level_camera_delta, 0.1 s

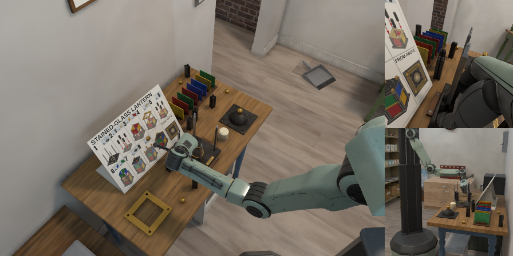R -52 1197 815, -23 91 33, 61 -13 79, 8, tips 20 36 148, 21 74 150, 9 54 76, -14 52 67. Base. Camera 1285, 0 79 61, 100 -1 0

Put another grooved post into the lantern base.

R500500500500500500502t500499500i500501500m500499501r500500500 B500500500
